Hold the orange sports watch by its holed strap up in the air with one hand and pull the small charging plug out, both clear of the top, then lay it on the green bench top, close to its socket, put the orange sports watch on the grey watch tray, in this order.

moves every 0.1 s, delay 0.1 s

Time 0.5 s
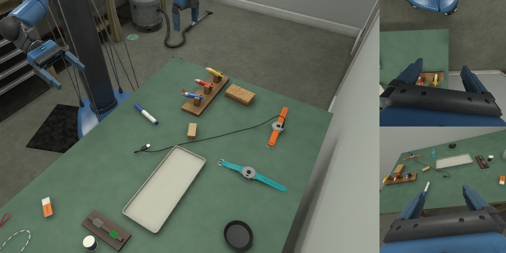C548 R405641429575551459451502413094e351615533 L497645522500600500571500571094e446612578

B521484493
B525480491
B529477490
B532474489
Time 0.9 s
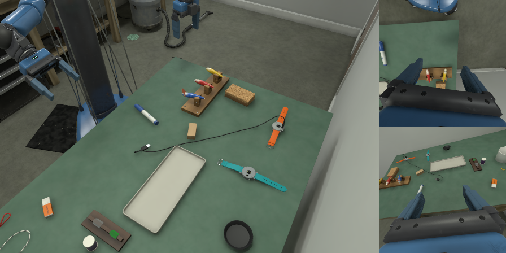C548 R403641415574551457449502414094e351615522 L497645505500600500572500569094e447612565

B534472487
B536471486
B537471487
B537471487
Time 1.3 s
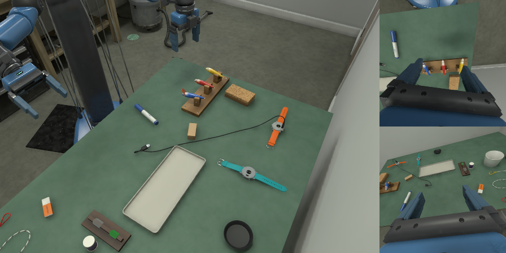C548 R399641395572551454445502416094e351615504 L496645481500600500575500566094e449612543

B536471487
B535472487
B532474488
B530476489
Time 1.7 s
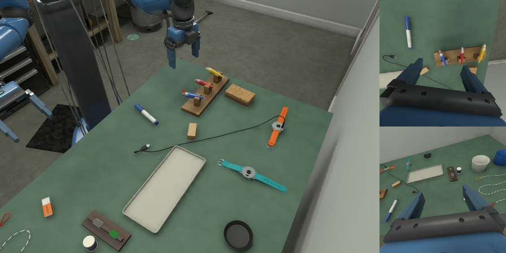C548 R393642371570551451442502419094e351615480 L495645453500600500578500563094e450612515

B526479490
B522483492
B517487494
B513490496
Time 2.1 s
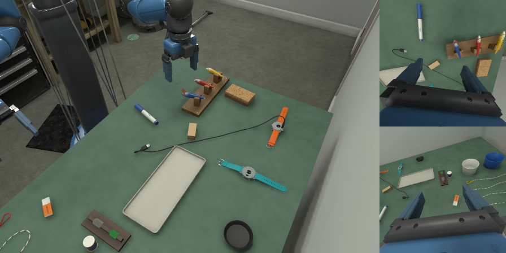C548 R390642359569551449440502420094e350615470 L493645438500600500579500561094e450612503

B507494497
hold
hold
hold
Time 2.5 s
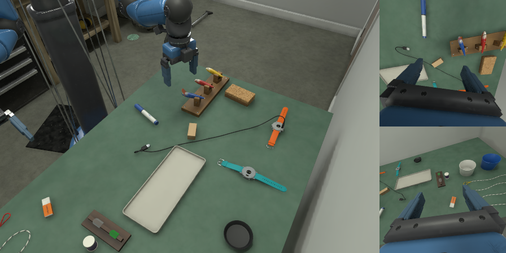C548 R388642356569551449439502421094e349615466 L492645434500600500580500560094e450612497

hold
hold
hold
hold
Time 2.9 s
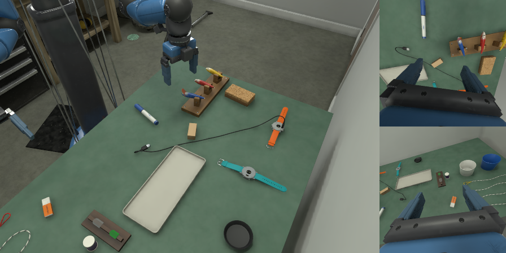C548 R389642356569551449439502421094e349615466 L493645435500600500580500560094e450612498

hold
hold
hold
B503501500
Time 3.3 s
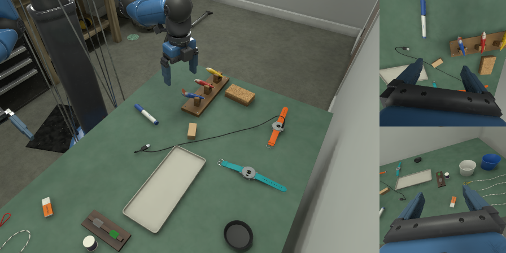C548 R388641356569551449439502421094e349615466 L492645435500600500580500560094e450612497

B510502500
B519503500
B525505499
B530506499
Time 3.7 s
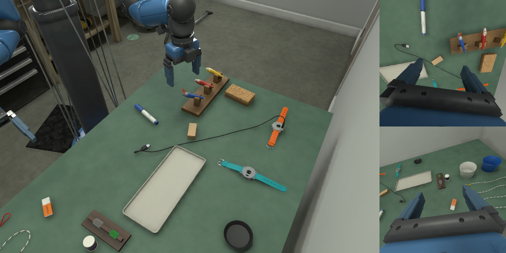C548 R393641352569551449439502421094e355615461 L497644430500600500580500560094e455612493

B532506499
B531506500
B528506500
B523504499
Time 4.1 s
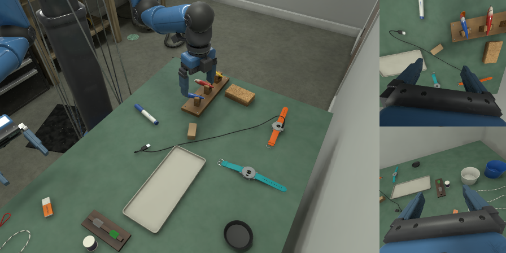C548 R403642342569552449439502421094e363615454 L508645421500600500580500560094e463612485

B517503499
B509502500
hold
hold
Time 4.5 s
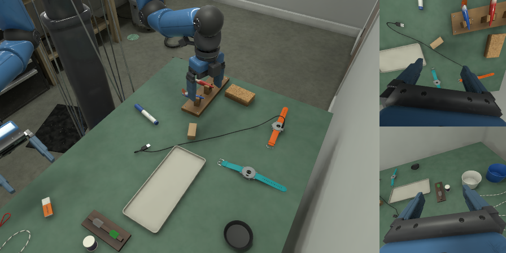C548 R408642338569552449439502421094e369615449 L512645416500600500580500560094e469612480

hold
hold
hold
hold
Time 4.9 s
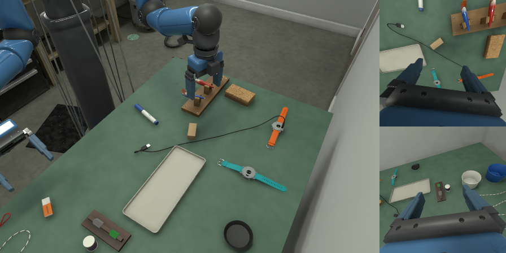C548 R407641339569551448439502421094e369615449 L511645417500600500580500560094e469612480

hold
hold
hold
R505499504496495504500 L506499498499494502500
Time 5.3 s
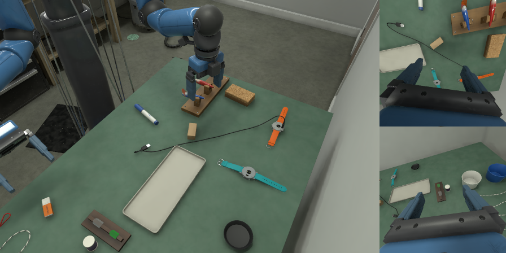C548 R407642339569551449439502421094e369615449 L512645417500600500580500560094e469612480

R513500508491489510495 L515500495498488505491
R522502513484482516500 L528500491497480509500
R530502517478475522491 L538498489497472512484
R535501520475471525500 L545495491497467514500
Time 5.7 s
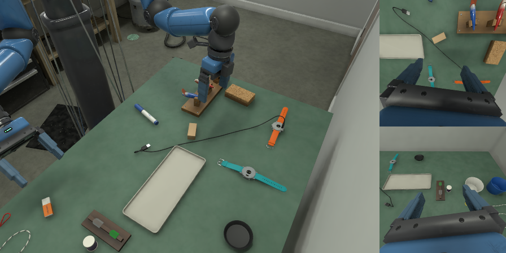C548 R414642343569555453459477412094e368614450 L520645414490599495563510577094e475610476

R537501522473468526493 L548491495496466514482
R536501523472467525500 L549487499496466515500
R535501522473466523496 L548484503497466516493
R534501522473465523500 L549480508497466516500
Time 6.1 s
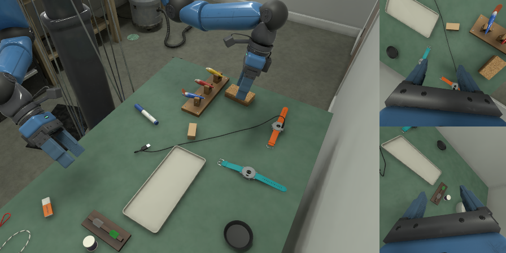C548 R431643352566565461519436425077e364614450 L542641412473594481512523597066e492601471

R535501521473465522496 L550478511497466517494
R535500520473464521500 L550475515497466518500
R535500520473463521496 L550472519497467518494
R534501521473463520500 L548470523497469518500
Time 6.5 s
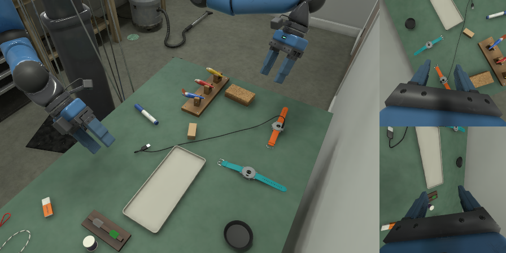C548 R446643361561572468570431480069e363615445 L564630417464584461456522587053e511590473

R534501521473463519497 L545469527497470519495
R534500520473462519500 L540470528497473518500
R534500520473462518496 L534472525497477515500
R534500520473462518500 L525479519498483511500
